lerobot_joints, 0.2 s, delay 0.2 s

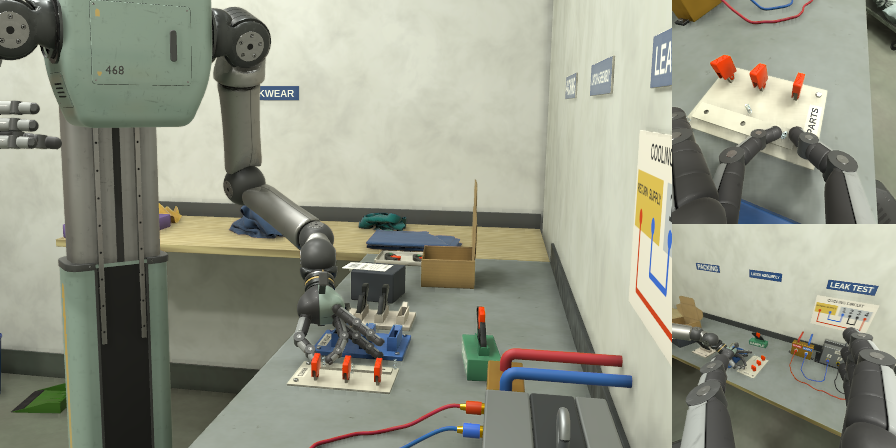R joints -14 45 30 116 -65 35 122, 455 -265 436, 42 91 -7, 89 -40 20, 126, tips 0 -75 145, 23 74 147, 0 74 147, -23 74 147. L joints -22 9 9 97 -35 -22 89, 455 211 24, 68 -36 -64, -50 -86 -4, 7, tips 0 15 146, 23 -103 129, 0 -10 147, -23 -103 129. Torso joints 906. Base. Camera 1595 -495 477, -83 53 -15, 54 84 0
{"right_j1.pos": -13.7, "right_j2.pos": 45.1, "right_j3.pos": 30.0, "right_j4.pos": 116.2, "right_j5.pos": -65.3, "right_j6.pos": 34.8, "right_j7.pos": 121.7, "right_grip.pos": 100, "right_thumb_x.pos": 0.0, "right_thumb_y.pos": -75.3, "right_thumb_z.pos": 145.1, "right_index_x.pos": 23.0, "right_index_y.pos": 73.6, "right_index_z.pos": 146.7, "right_middle_x.pos": 0.0, "right_middle_y.pos": 73.6, "right_middle_z.pos": 146.7, "right_ring_x.pos": -23.0, "right_ring_y.pos": 73.6, "right_ring_z.pos": 146.7, "left_j1.pos": -22.3, "left_j2.pos": 8.6, "left_j3.pos": 8.5, "left_j4.pos": 97.4, "left_j5.pos": -35.1, "left_j6.pos": -22.2, "left_j7.pos": 88.6, "left_grip.pos": 6, "left_thumb_x.pos": 0.0, "left_thumb_y.pos": 14.6, "left_thumb_z.pos": 145.8, "left_index_x.pos": 23.0, "left_index_y.pos": -102.9, "left_index_z.pos": 129.0, "left_middle_x.pos": 0.0, "left_middle_y.pos": -10.1, "left_middle_z.pos": 146.9, "left_ring_x.pos": -23.0, "left_ring_y.pos": -102.9, "left_ring_z.pos": 129.0, "t1.pos": 905.7, "forward.pos": 0.0, "left.pos": 0.0, "turn_left.pos": 0.0}

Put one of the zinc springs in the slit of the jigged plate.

{"right_j1.pos": -13.8, "right_j2.pos": 45.0, "right_j3.pos": 30.1, "right_j4.pos": 116.3, "right_j5.pos": -65.3, "right_j6.pos": 34.8, "right_j7.pos": 121.7, "right_grip.pos": 100, "right_thumb_x.pos": 0.0, "right_thumb_y.pos": -75.3, "right_thumb_z.pos": 145.1, "right_index_x.pos": 23.0, "right_index_y.pos": 73.6, "right_index_z.pos": 146.8, "right_middle_x.pos": 0.0, "right_middle_y.pos": 73.6, "right_middle_z.pos": 146.8, "right_ring_x.pos": -23.0, "right_ring_y.pos": 73.6, "right_ring_z.pos": 146.8, "left_j1.pos": -22.9, "left_j2.pos": 8.7, "left_j3.pos": 9.0, "left_j4.pos": 100.0, "left_j5.pos": -35.9, "left_j6.pos": -23.7, "left_j7.pos": 90.1, "left_grip.pos": 0, "left_thumb_x.pos": 0.0, "left_thumb_y.pos": 8.5, "left_thumb_z.pos": 143.4, "left_index_x.pos": 23.0, "left_index_y.pos": -99.9, "left_index_z.pos": 131.5, "left_middle_x.pos": 0.0, "left_middle_y.pos": -2.2, "left_middle_z.pos": 144.1, "left_ring_x.pos": -23.0, "left_ring_y.pos": -99.8, "left_ring_z.pos": 131.5, "t1.pos": 905.6, "forward.pos": -0.2, "left.pos": 0.1, "turn_left.pos": 0.0}
